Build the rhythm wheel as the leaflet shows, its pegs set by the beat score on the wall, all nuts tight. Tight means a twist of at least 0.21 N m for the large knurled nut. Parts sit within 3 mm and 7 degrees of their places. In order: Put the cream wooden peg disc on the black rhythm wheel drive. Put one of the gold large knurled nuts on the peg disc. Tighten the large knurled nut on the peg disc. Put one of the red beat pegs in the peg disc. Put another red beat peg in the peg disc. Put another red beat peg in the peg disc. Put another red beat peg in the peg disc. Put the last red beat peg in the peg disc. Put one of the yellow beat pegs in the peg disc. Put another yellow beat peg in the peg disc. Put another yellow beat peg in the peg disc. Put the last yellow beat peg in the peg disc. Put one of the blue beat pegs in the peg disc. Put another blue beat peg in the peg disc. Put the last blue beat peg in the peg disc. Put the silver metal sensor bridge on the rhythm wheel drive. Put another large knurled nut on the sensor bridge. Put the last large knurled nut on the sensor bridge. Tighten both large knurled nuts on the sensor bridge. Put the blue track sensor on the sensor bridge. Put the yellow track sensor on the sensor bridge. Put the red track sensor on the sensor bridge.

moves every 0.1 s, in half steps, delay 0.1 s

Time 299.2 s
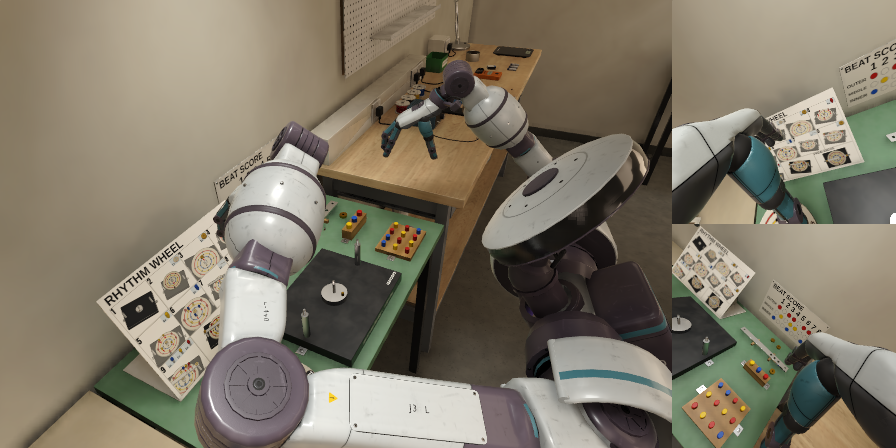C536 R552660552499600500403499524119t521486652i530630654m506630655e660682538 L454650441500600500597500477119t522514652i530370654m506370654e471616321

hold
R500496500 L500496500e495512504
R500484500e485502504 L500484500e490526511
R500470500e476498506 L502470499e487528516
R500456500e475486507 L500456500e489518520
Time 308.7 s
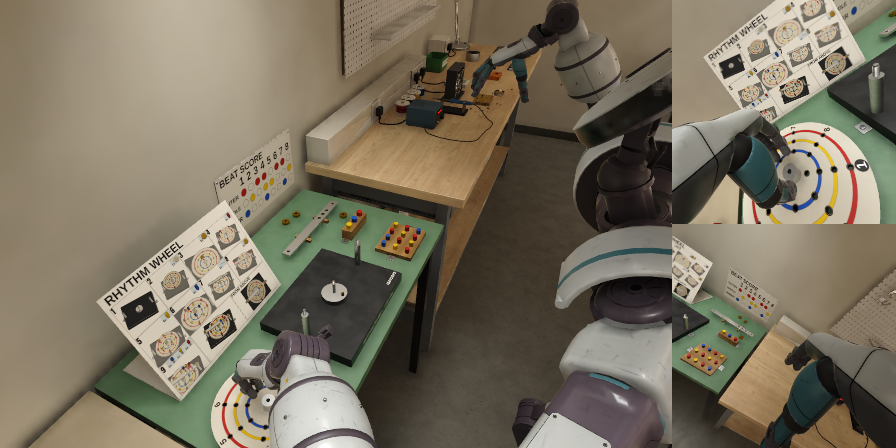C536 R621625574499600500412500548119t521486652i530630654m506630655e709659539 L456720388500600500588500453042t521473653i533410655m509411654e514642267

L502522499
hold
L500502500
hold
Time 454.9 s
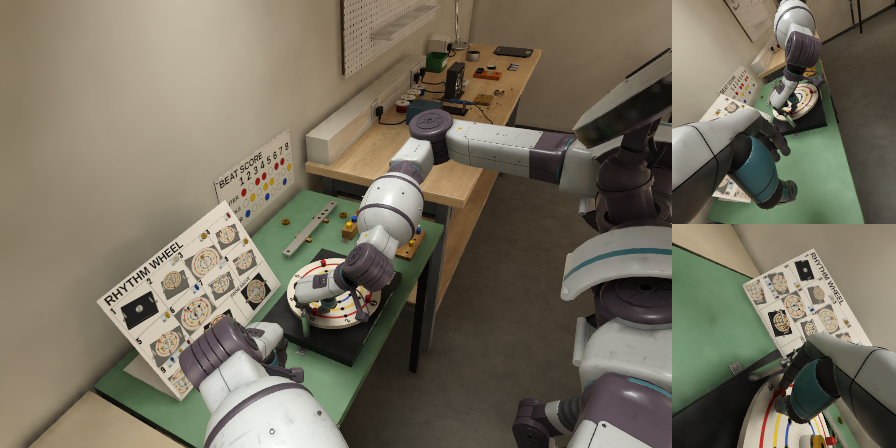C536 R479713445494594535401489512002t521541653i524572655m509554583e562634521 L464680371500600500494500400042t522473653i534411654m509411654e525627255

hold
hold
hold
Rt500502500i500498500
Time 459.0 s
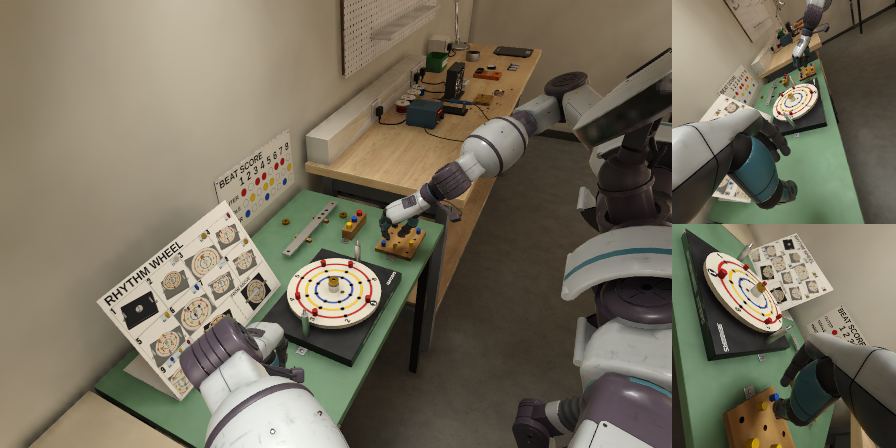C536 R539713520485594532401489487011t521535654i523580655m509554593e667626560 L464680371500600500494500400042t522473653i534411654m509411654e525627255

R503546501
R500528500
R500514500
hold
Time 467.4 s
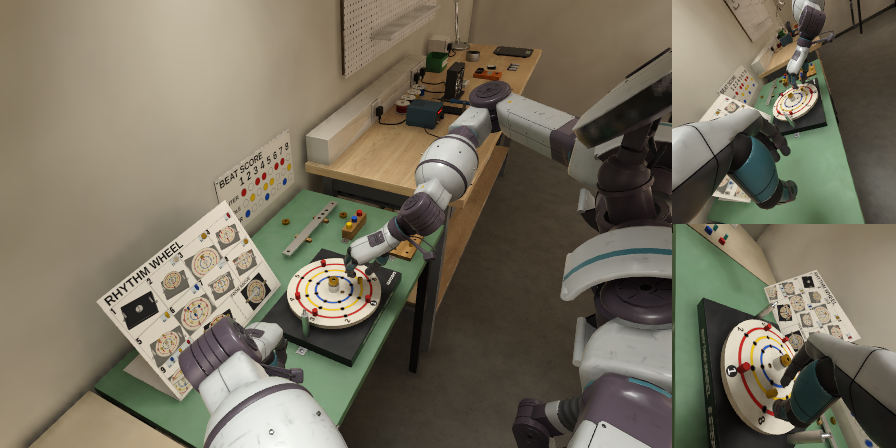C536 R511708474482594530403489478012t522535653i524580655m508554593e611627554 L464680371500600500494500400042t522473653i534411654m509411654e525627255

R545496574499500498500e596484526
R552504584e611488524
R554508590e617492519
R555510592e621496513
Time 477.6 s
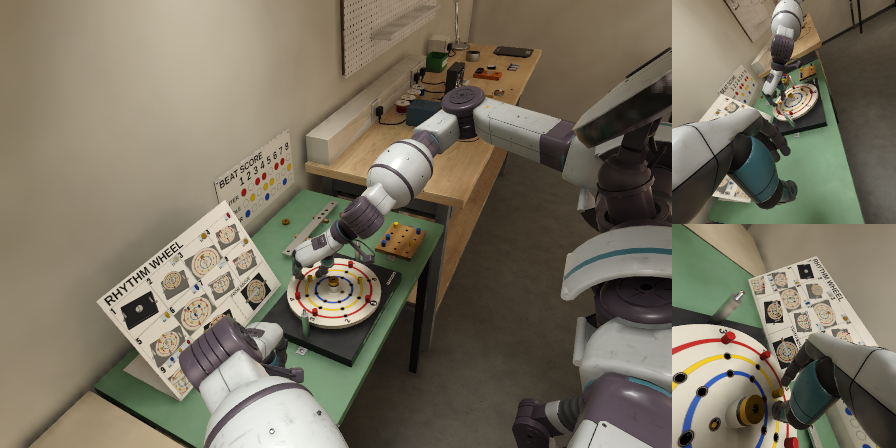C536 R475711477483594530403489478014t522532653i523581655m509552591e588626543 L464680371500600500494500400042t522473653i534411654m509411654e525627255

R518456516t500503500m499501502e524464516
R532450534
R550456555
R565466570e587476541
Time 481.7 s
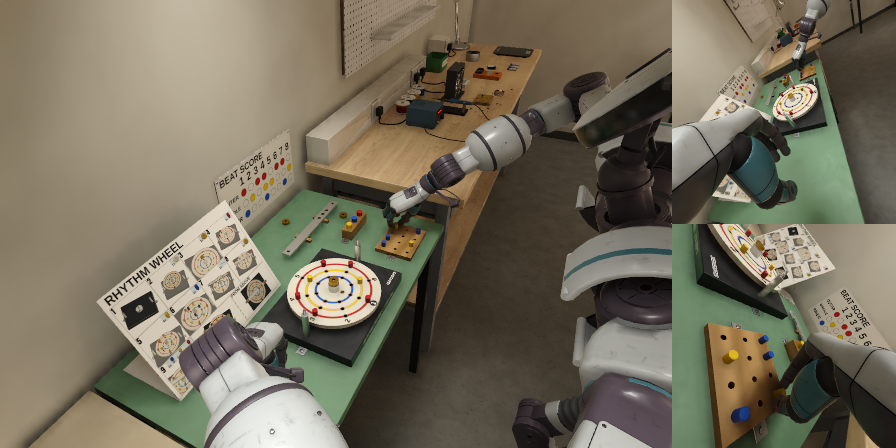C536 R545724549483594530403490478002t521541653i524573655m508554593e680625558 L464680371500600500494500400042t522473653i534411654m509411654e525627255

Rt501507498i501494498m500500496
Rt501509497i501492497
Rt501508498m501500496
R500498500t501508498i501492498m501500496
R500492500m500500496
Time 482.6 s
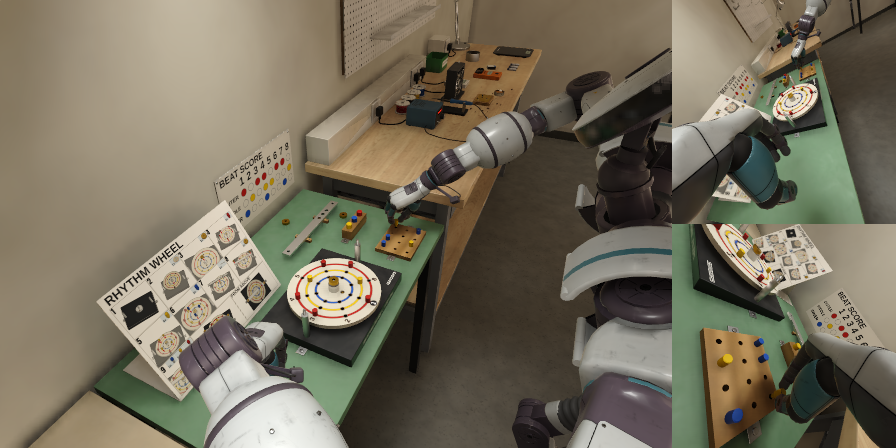C536 R545719549483594530403489478001t521542653i524572655m509554584e681624557 L464680371500600500494500400042t522473653i534411654m509411654e525627255

R474442446500498500500e483484505
R464448426500496500500e463482510
R456456412500494500500m500501498e442484512
R454466404e432486514
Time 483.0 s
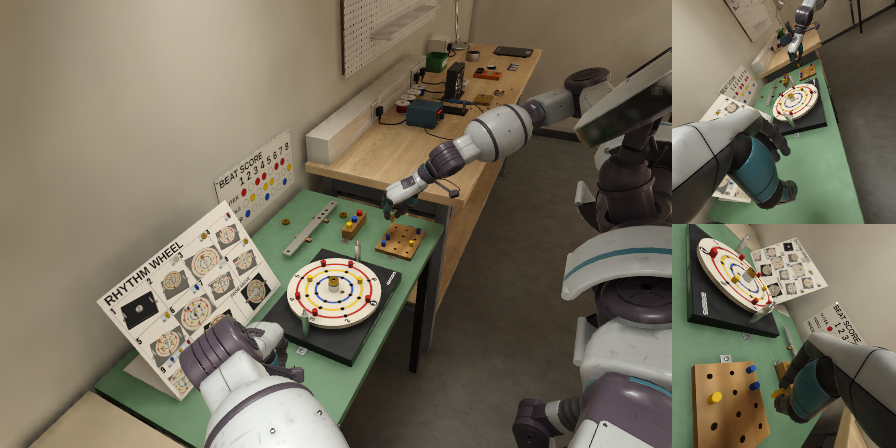C536 R539707537482594530404489476001t521542653i524572655m509554580e678622558 L464680371500600500494500400042t522473653i534411654m509411654e525627255

R453472401500494500500
R452478399500494500500
R451482397500494500500
R452486394500494500500e398494505
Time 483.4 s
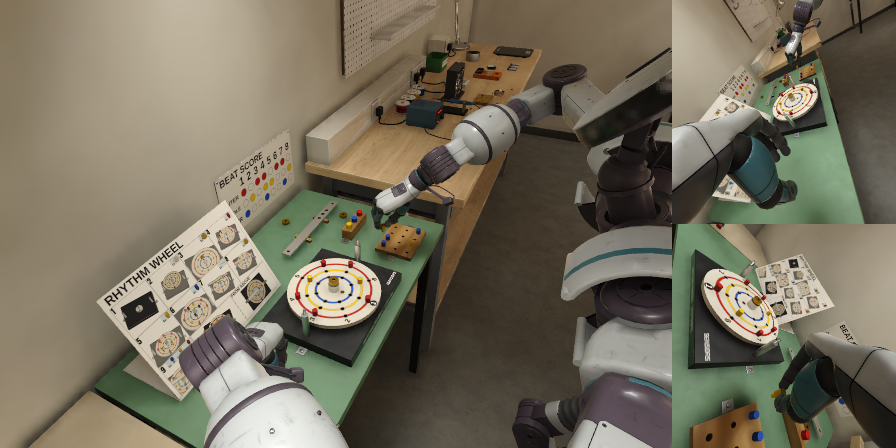C536 R529702517481594529404489472001t521542653i524572655m509555579e663620561 L464680371500600500494500400042t522473653i534411654m509411654e525627255

R451488397500494500500e391492499
R451492397500494500500e389494495
R451496397501494502500e387500490
R453498396499494503500e386502484
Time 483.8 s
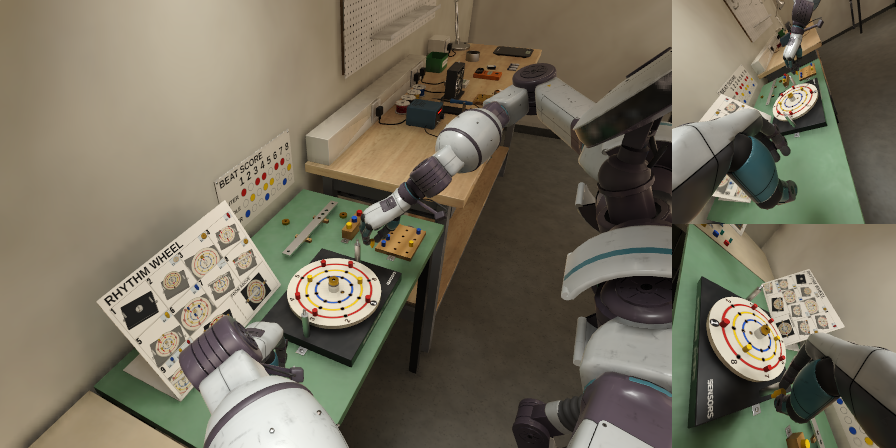C536 R519700496480594529406490469001t521542653i524572655m509555579e641618561 L464680371500600500494500400042t522473653i534411654m509411654e525627255

R450500395498494501500
R450502395500494500500
R451508397500494500500e382514464
R452510399501494502500e386514458
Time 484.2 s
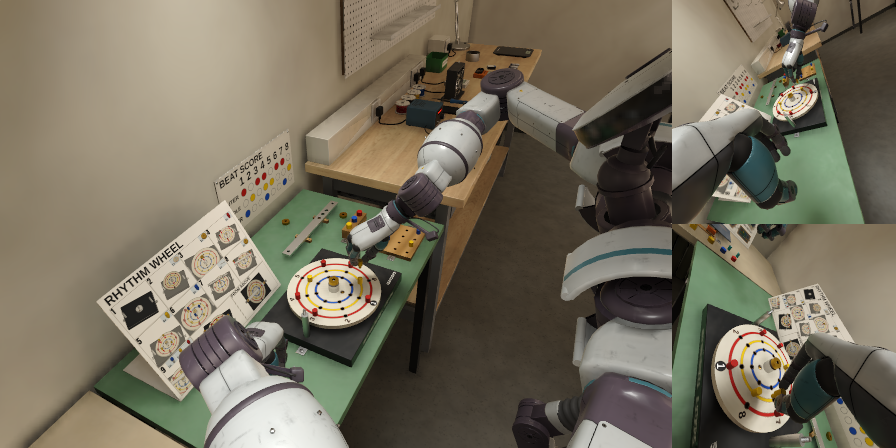C536 R509700474479594527407489465001t521542653i524572655m509555579e617620556 L464680371500600500494500400042t522473653i534411654m509411654e525627255

R456514403501494502500e393516453
R461520410e404522454
R467524427e424528461
R474528446498498501500e445528467
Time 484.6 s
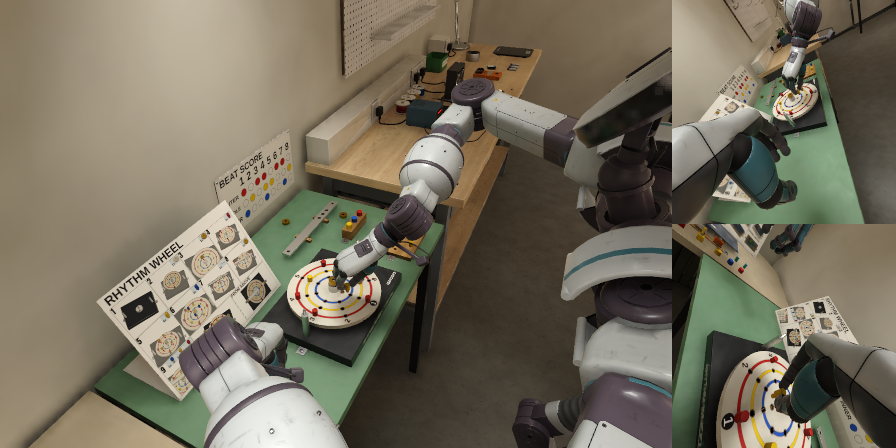C536 R500704455478594527408489462001t521542653i524572655m509555579e594623547 L464680371500600500494500400042t522473653i534411654m509411654e525627255

R485528470
R494522487
R498514496
hold
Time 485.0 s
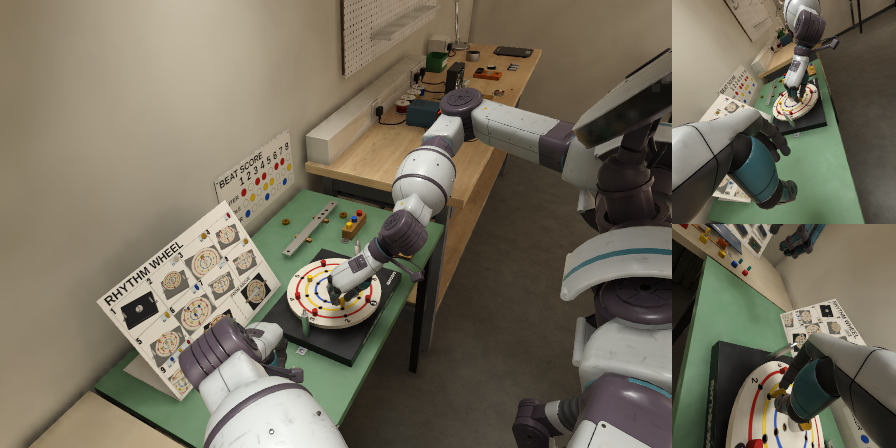C536 R497709449478594527408489462001t521542653i524572655m509555579e586628542 L464680371500600500494500400042t522473653i534411654m509411654e525627255

hold
hold
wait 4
R500502500
R500504500
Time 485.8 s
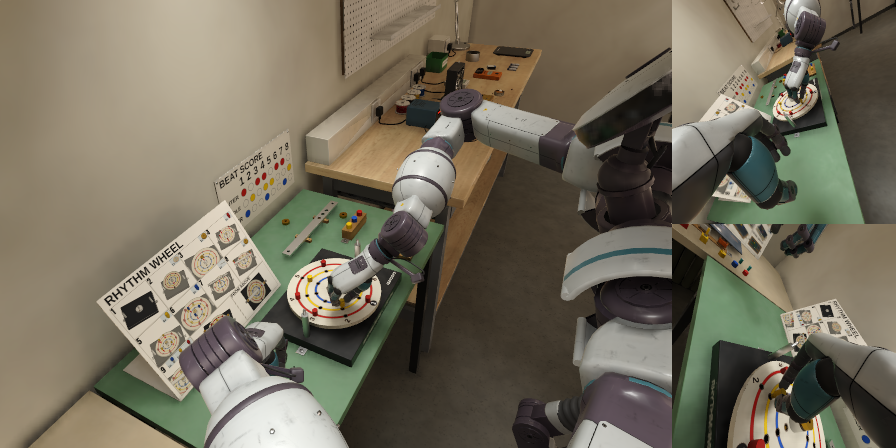C536 R497709449478594526408489462001t521542653i524572655m509555579e586628542 L464680371500600500494500400042t522473653i534411654m509411654e525627255

R500506500
R500506500
R500506500
R500506500
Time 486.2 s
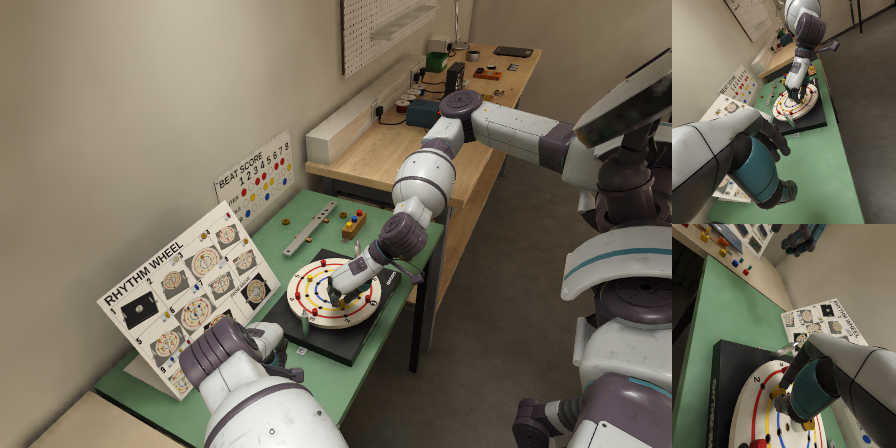C536 R497710449478594526408489462001t521542653i524572655m509555579e586629542 L464680371500600500494500400042t522473653i534411654m509411654e525627255

R500508500
R500510500
R500510500
R500506500
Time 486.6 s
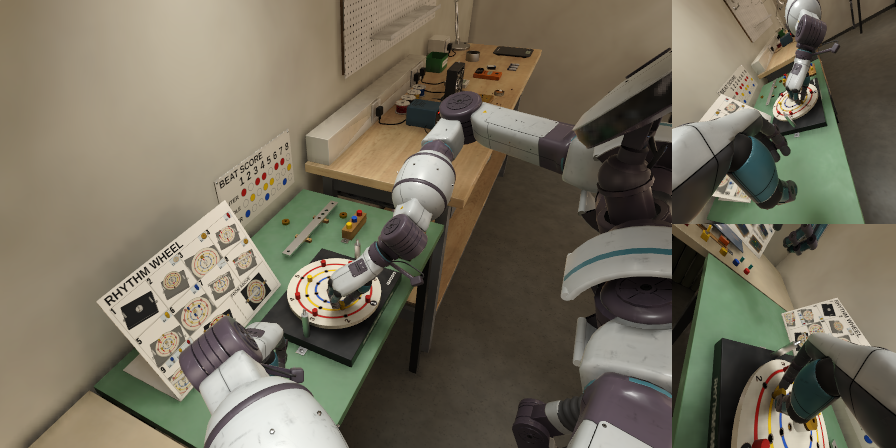C536 R497712449478594526408489462001t521542653i524572655m509555579e586630542 L464680371500600500494500400042t522473653i534411654m509411654e525627255

R500504500
hold
hold
R500500500
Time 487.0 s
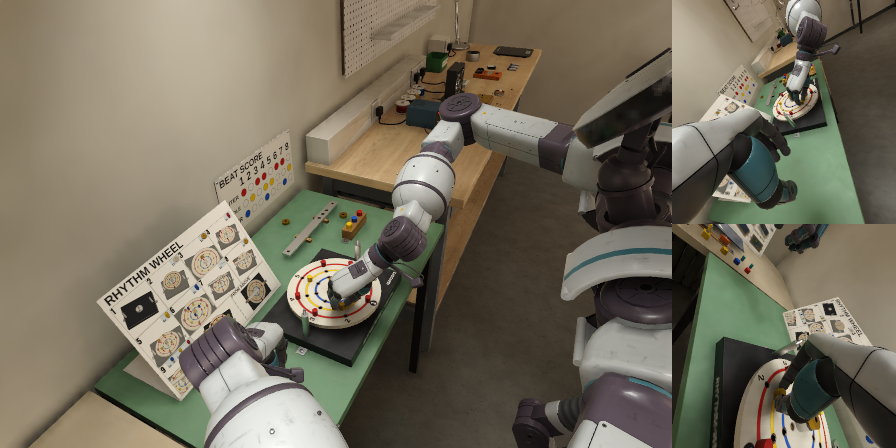C536 R497713449478594526408489462001t521542653i524572655m509555579e586631542 L464680371500600500494500400042t522473653i534411654m509411654e525627255

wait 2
Rt500504499i501496499
Rt501500500i500499500
Rt500499500i500501500
hold
Rt500499500i500501500
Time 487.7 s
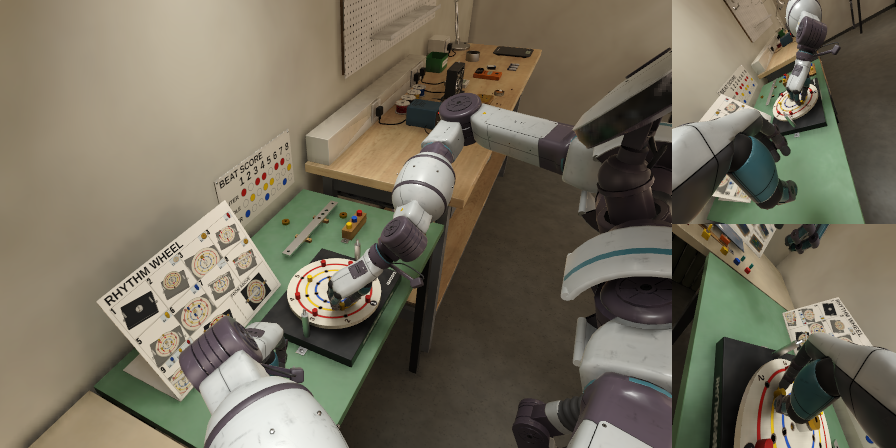C536 R497713449478594526408489462003t521541653i524573655m509555579e586631542 L464680371500600500494500400042t522473653i534411654m509411654e525627255

Rt500499500i500501500
Rt500495500i499506500m500500501
Rt500493500i499507499m500499506
Rt500492500m500499505
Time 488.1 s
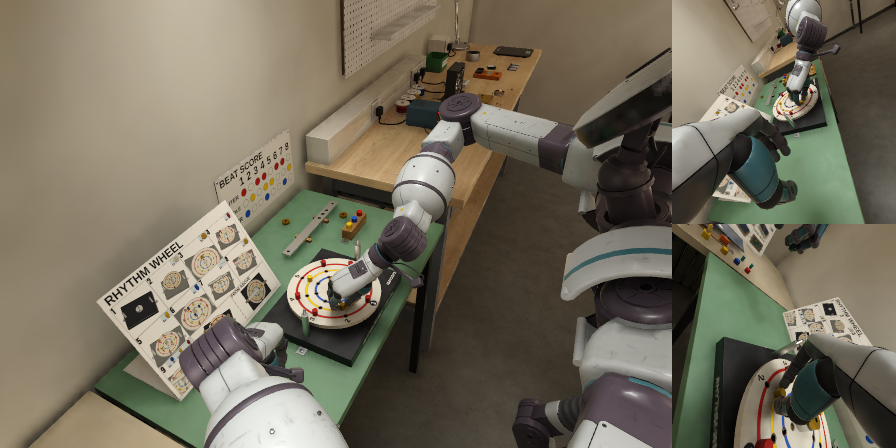C536 R497713449478594526408489462007t521538653i524577655m509555580e586631542 L464680371500600500494500400042t522473653i534411654m509411654e525627255

Ri500502500m500499509
R500498500t501496500
R500496500t501497501m500500506
R500488500t501500501
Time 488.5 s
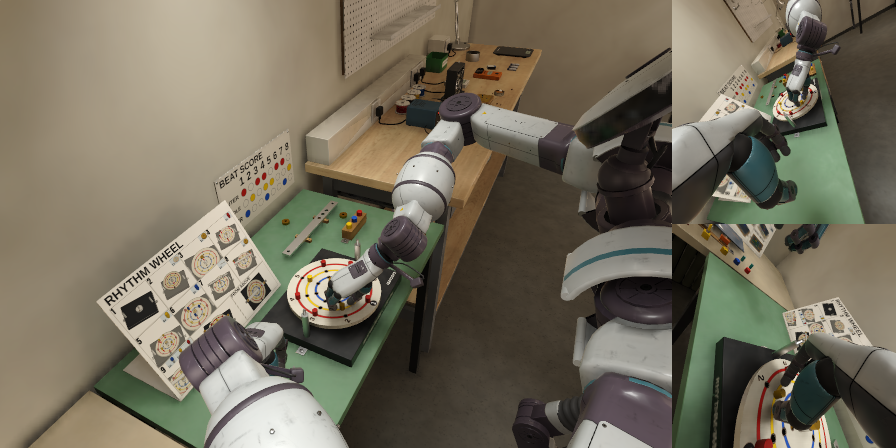C536 R497712449478594527408489462015t521532653i523580655m509554589e586631542 L464680371500600500494500400042t522473653i534411654m509411654e525627255

R501478502t500503500m500500503e501478502
R508470509t500505500
R522470525
R536478548
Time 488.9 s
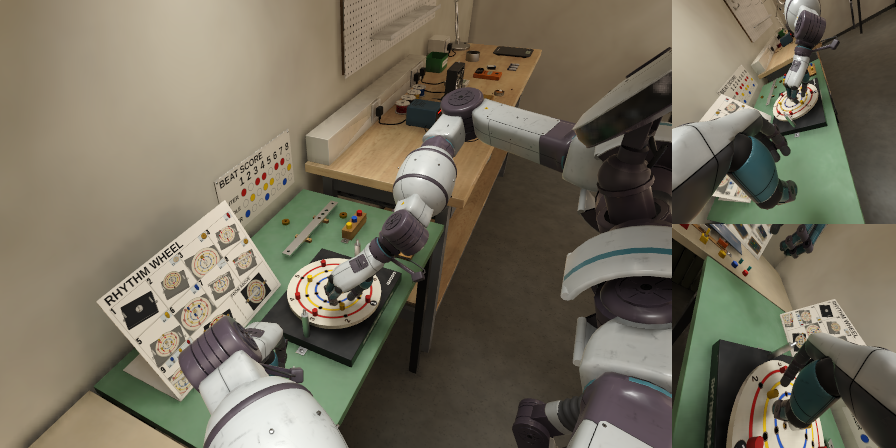C536 R498708450477594527408489462012t522534653i523580655m509554592e587628543 L464680371500600500494500400042t522473653i534411654m509411654e525627255

R548486566500498500500e583480545
R558496579e599480549
R565498585500496500500e617484550
R569502590e626488544
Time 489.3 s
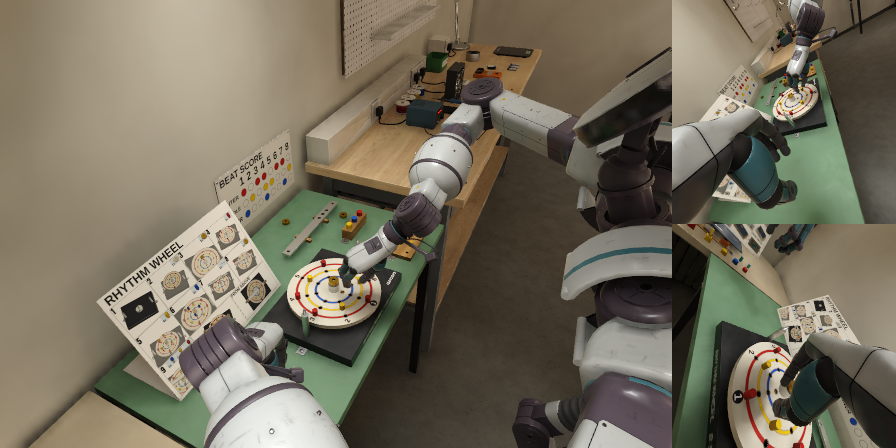C536 R508705464477594526409488460011t522536653i523580655m509554592e603624551 L464680371500600500494500400042t522473653i534411654m509411654e525627255

R567504591499496498500
R567508591
R567510591499498498500e634492523
R567512591499498498500e633488515
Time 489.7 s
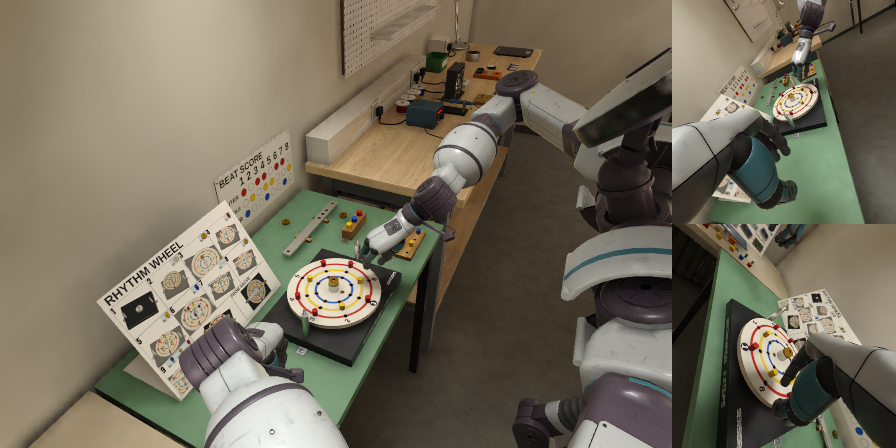C536 R522706482476594526410489458011t522536653i523580655m509554592e630623559 L464680371500600500494500400042t522473653i534411654m509411654e525627255

R567514591500496500500e631490505
R567514591
R569520590501498497500
R567520589499498498500
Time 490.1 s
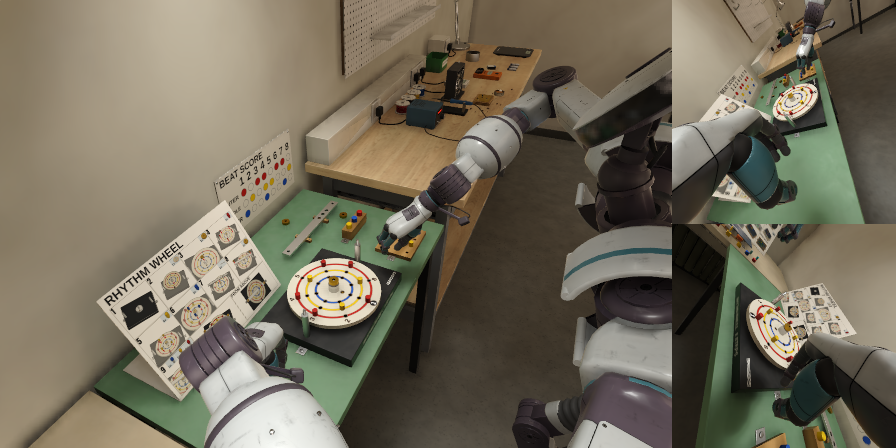C536 R536709501475593525411488456011t522536653i523580655m509554592e657621561 L464680371500600500494500400042t522473653i534411654m509411654e525627255

R564524588499496498500
R560528583
R553532573499498498500
R541538554
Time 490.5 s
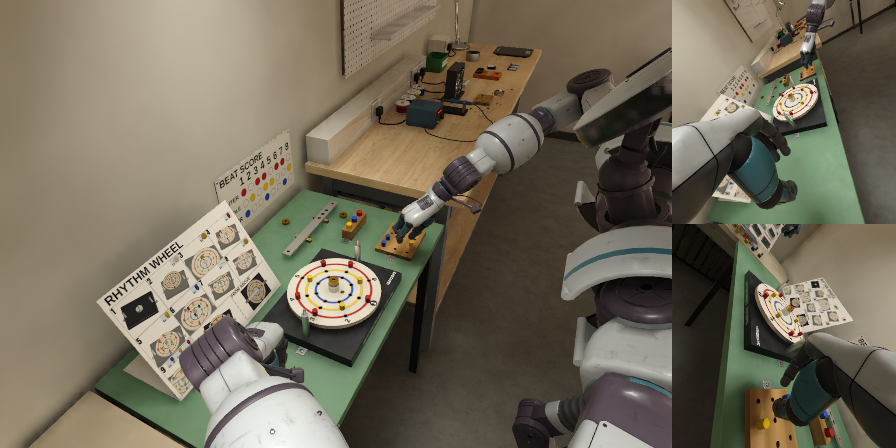C536 R549714518475594525412489454011t522536653i523580655m509554592e681623557 L464680371500600500494500400042t522473653i534411654m509411654e525627255

R524544531
R509542511
R502530504
R500514500
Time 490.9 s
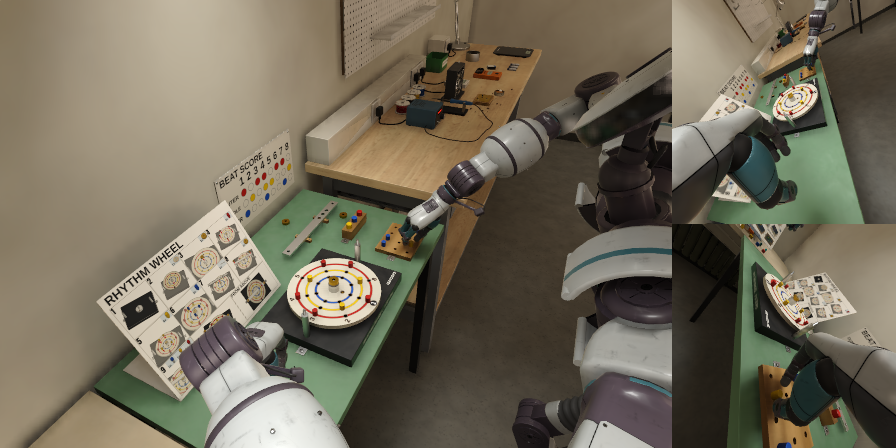C536 R554722524475594524412489454011t522536653i523580655m509554592e687625555 L464680371500600500494500400042t522473653i534411654m509411654e525627255

R500504500
hold
hold
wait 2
Rt500503500i500497500
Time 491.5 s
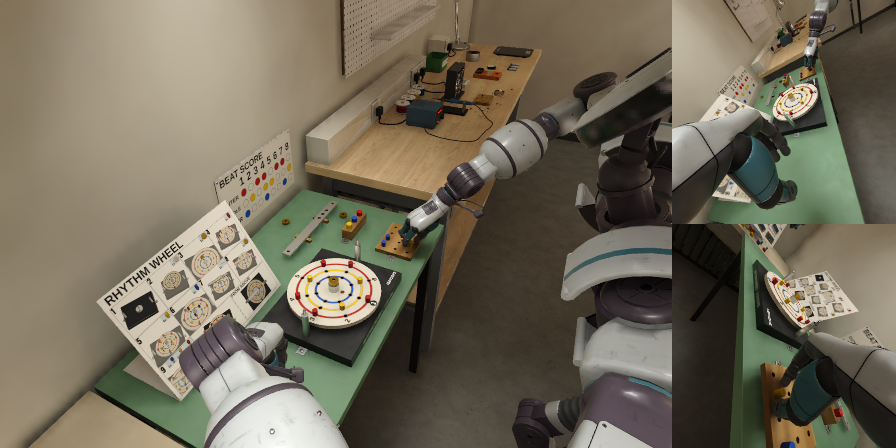C536 R554723524476594525412489454010t521536653i523580655m509554592e686625556 L464680371500600500494500400042t522473653i534411654m509411654e525627255

Rt500505500i500495500
hold
Rt500505500i500495500
Rt500505500i500495500
Ri501495500
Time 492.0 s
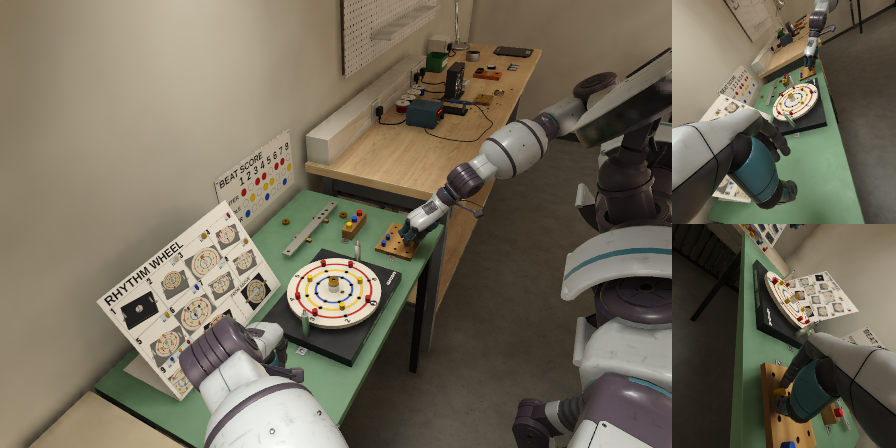C536 R554724524476594525412489454003t521541653i524575655m509554592e686625556 L464680371500600500494500400042t522473653i534411654m509411654e525627255

Rt500501499i500498499
Rt501505498i501495498m500500499
Rt501508497i501492497m500500496
Rt501510497i501491497
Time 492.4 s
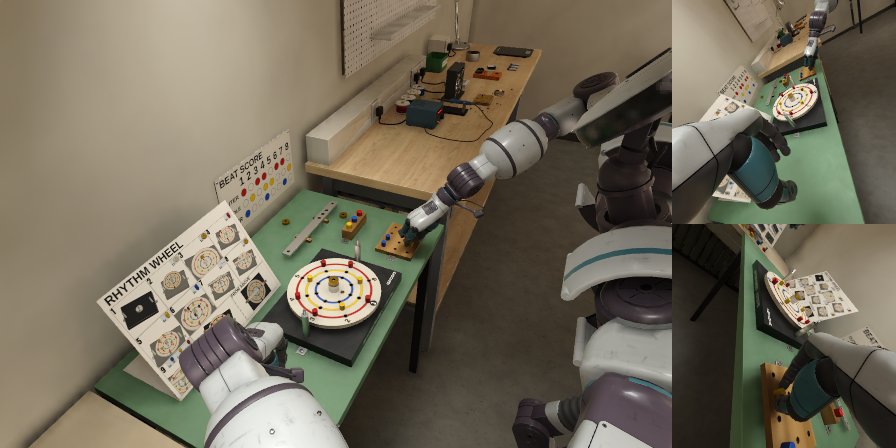C536 R554724524476594525412489454001t521542653i524573655m509554592e686625556 L464680371500600500494500400042t522473653i534411654m509411654e525627255

R499498498m500500496
R499492498m500500496
R499482498m500500496
R500468500m500500496
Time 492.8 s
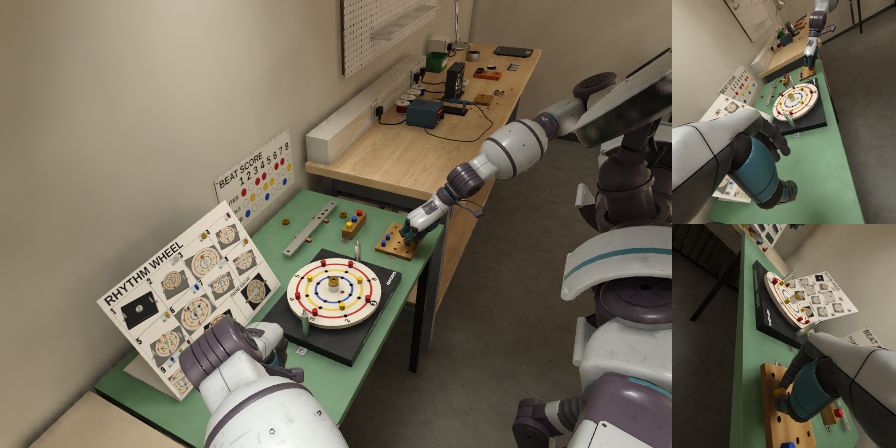C536 R554723524476594525412489454000t521543653i524572655m509554587e686625556 L464680371500600500494500400042t522473653i534411654m509411654e525627255

R493454494500498500500
R481442486500494500500t502508498m500500496
R464436472500490500500e479492507
R445440458500486500500
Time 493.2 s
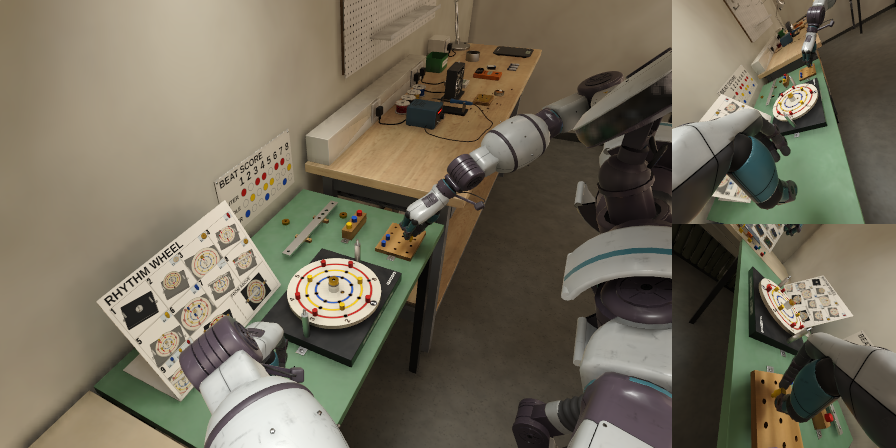C536 R552714523475594524413489452000t521543653i524572655m509554583e688624555 L464680371500600500494500400042t522473653i534411654m509411654e525627255

R431450447500482500500m500501498
R423456442500478500500
R419464439500478500500
R418472435500478500500
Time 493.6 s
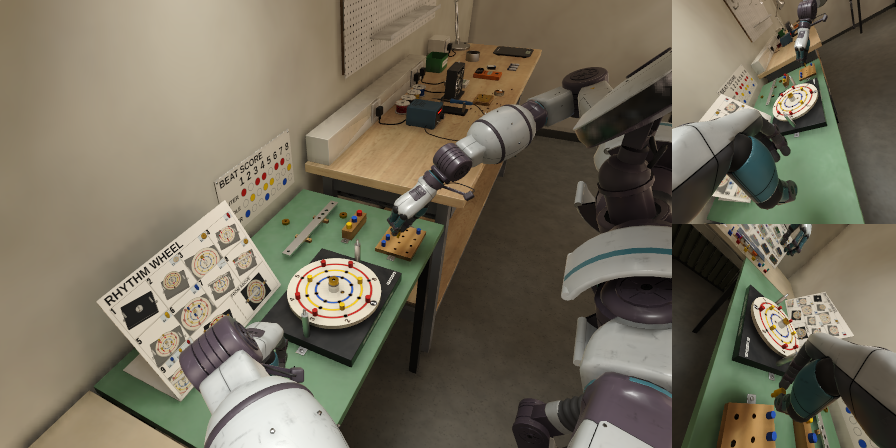C536 R539703513472594521419489442000t521543653i524572655m509555580e674621559 L464680371500600500494500400042t522473653i534411654m509411654e525627255

R417480433500478500500e380470510
R417484433500478500500
R415486434500478500500
R415492434500478500500
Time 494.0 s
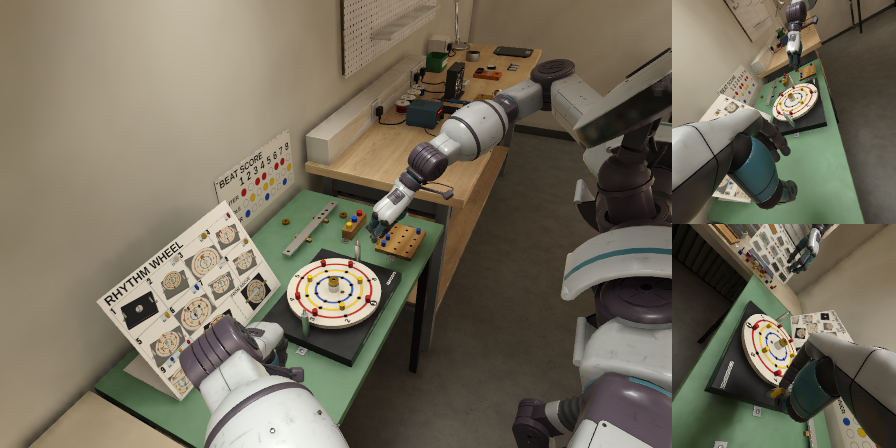C536 R522698499469594517429490430001t521543653i524572655m509555580e650615561 L464680371500600500494500400042t522473653i534411654m509411654e525627255

R415494434498478501500e383480485
R415498434499478503500e384484478
R415502434501478502500e389492476
R414506432500476500500e386504468
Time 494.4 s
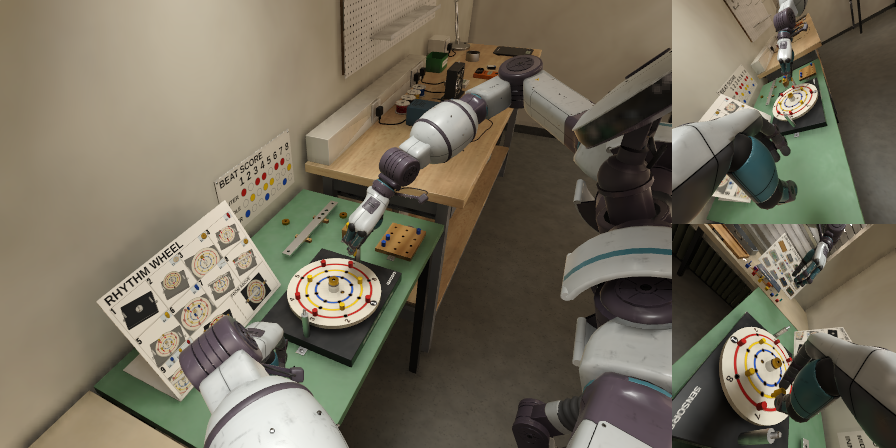C536 R504697486467594512441489420001t521543653i524572655m509555580e626612558 L464680371500600500494500400042t522473653i534411654m509411654e525627255

R417514433500476500500e394518467
R415510434499478503500e402526464
R424524439498482501500e407536462
R430528448498484501500e421538464
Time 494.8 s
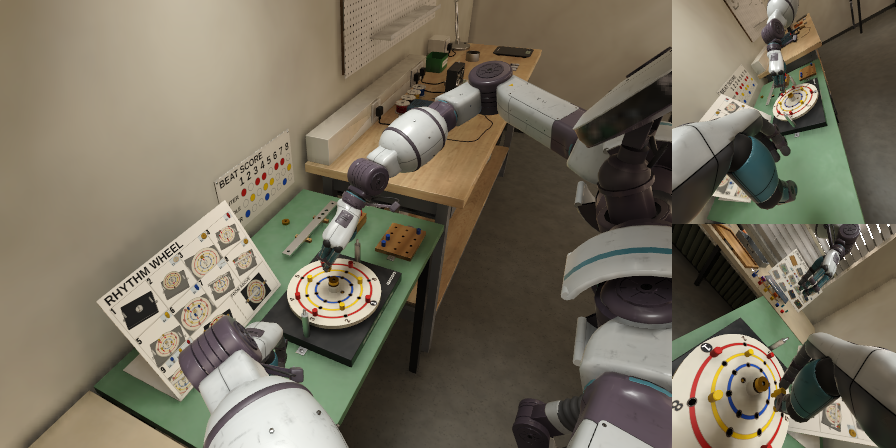C536 R487699472466594507455490412001t521543653i524572655m509555580e603614551 L464680371500600500494500400042t522473653i534411654m509411654e525627255

R445532458501488502500e439538470
R463536470501494502500e457534477
R479532483e474524485
R491524495e488514492
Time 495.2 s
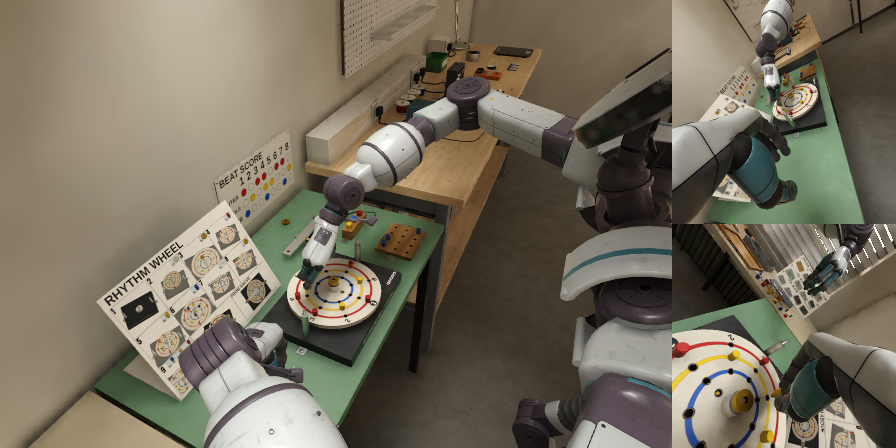C536 R475706463466594504462490408001t521543653i524572655m509555580e590622545 L464681371500600500494500400042t522473653i534411654m509411654e525627255

R498514501e497506497
Re500502500
hold
hold
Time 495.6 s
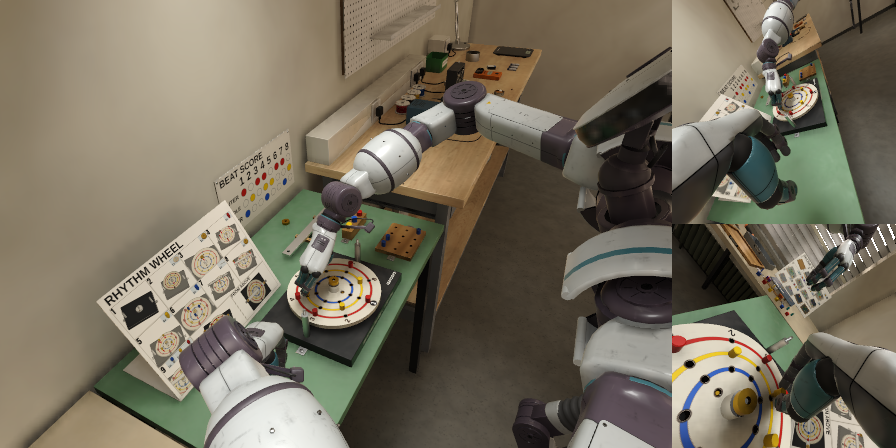C536 R474709462465594503462489408001t521543653i524572655m509555580e588624544 L464680371500600500494500400042t522473653i534411654m509411654e525627255

hold
hold
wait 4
R499500503
R499500507
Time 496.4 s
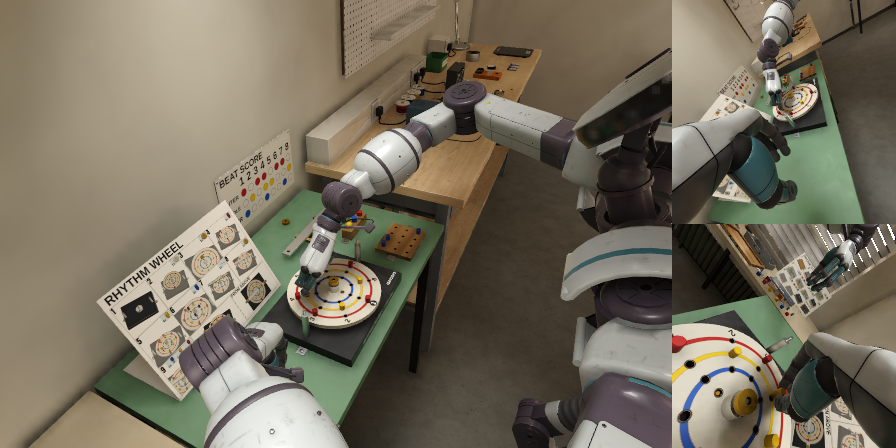C536 R474709462465594504462489408001t521543653i524572655m509555580e588624544 L464680371500600500494500400042t522473653i534411654m509411654e525627255

hold
R499500503
hold
R500502500
R500504500
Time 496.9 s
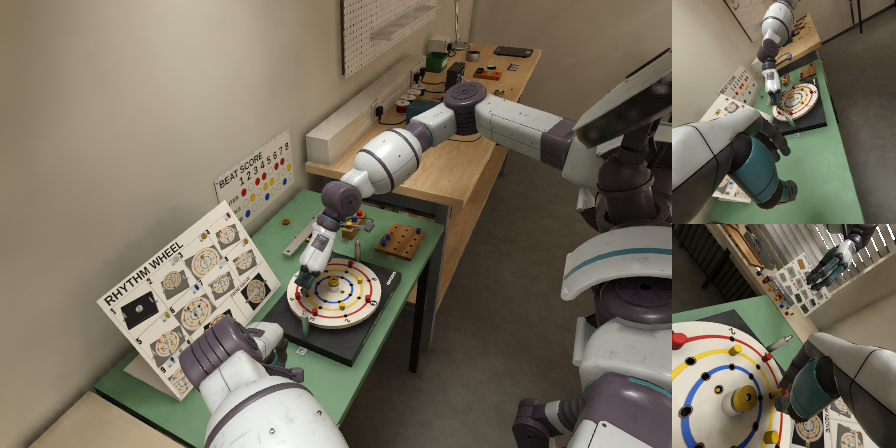C536 R473709463465594503462489408001t521543653i524572655m509555580e588624544 L464680371500600500494500400042t522473653i534411654m509411654e525627255

R500506500
R500508500
R500508500
R500508500
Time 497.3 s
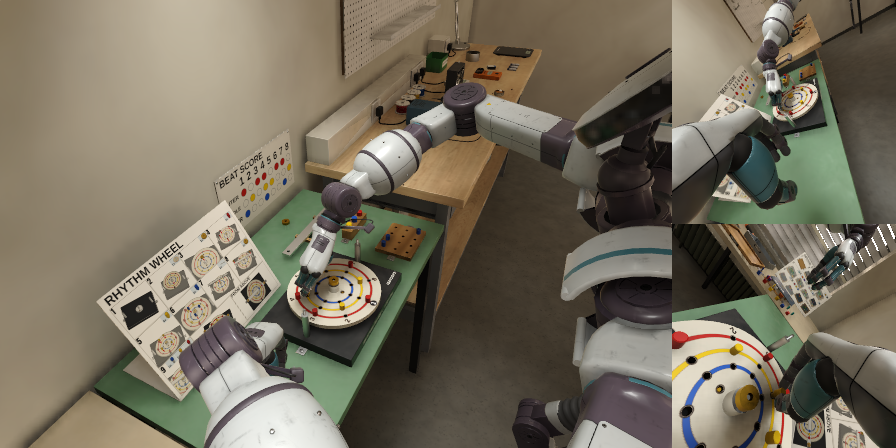C536 R473710463465594504462489408001t521543653i524572655m509555580e588625544 L464680371500600500494500400042t522473653i534411654m509411654e525627255

R500508500
R500508500
R500506500
R500504500
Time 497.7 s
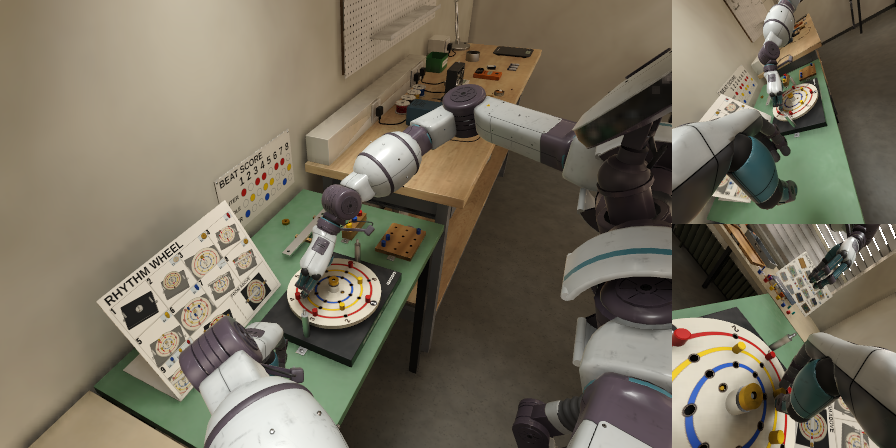C536 R473712463465594504462489408001t521543653i524572655m509555580e588626544 L464680371500600500494500400042t522473653i534411654m509411654e525627255

R500504500
hold
hold
hold
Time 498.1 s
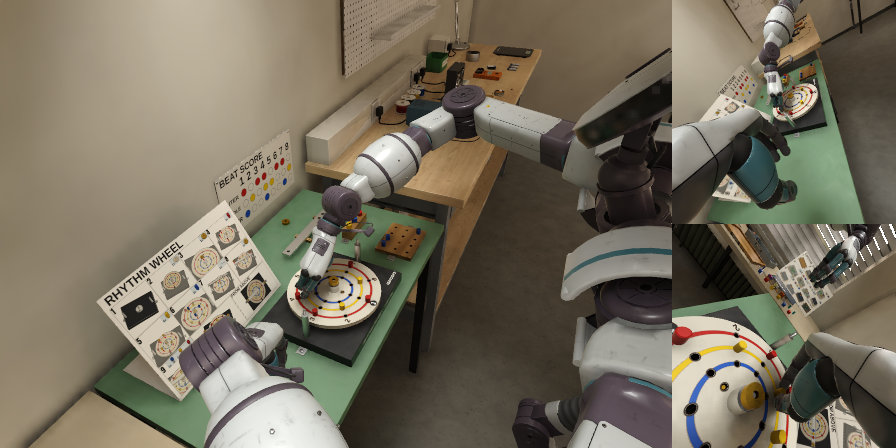C536 R473713463465594504462489408001t521543653i524572655m509555580e588626544 L464680371500600500494500400042t522473653i534411654m509411654e525627255

Rt501504499i501496499
Rt499500500i500499500
Rt500499500i500501500
hold
Rt501499500i500501500
Ri500501500
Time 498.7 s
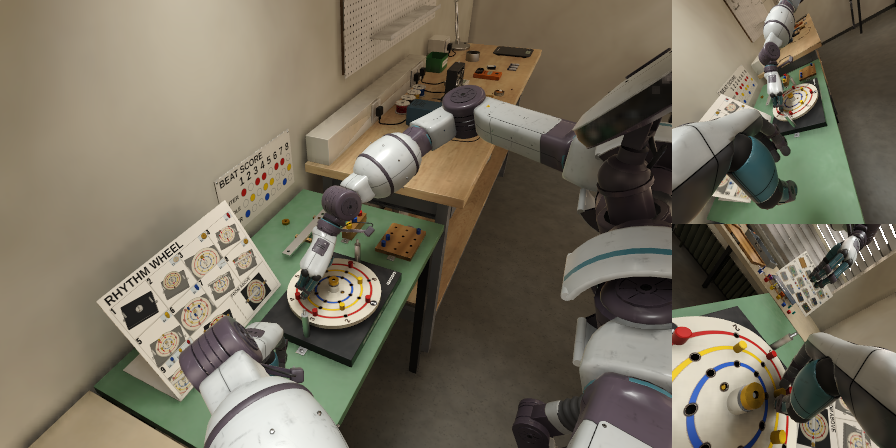C536 R473713463465594504462489408003t521541653i524574655m509555580e588626544 L464680371500600500494500400042t522473653i534411654m509411654e525627255

Rt500495500i499505500m500500501
Rt500494500i499506500m500499506
Rt500493500m500499505
R500500500t501494500m500497506
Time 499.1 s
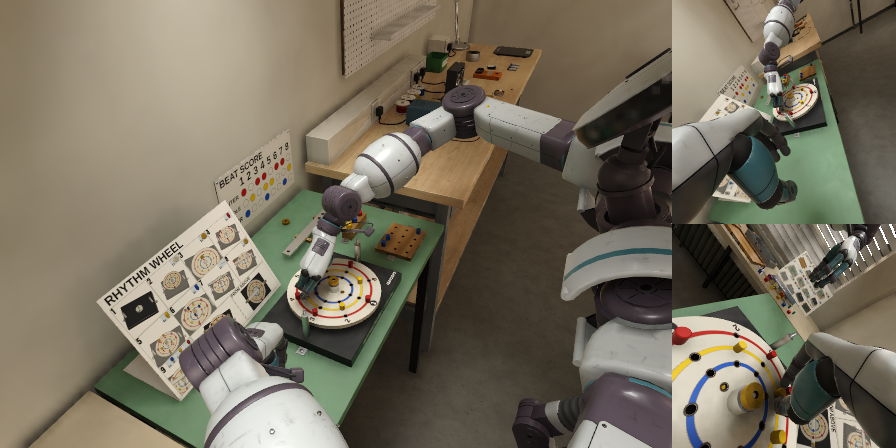C536 R473713463465594504462489408008t521538653i523578655m509555581e588626544 L464680371500600500494500400042t522473653i534411654m509411654e525627255

Rm499500507
hold
R500498500m500502505
R500496500t501499501
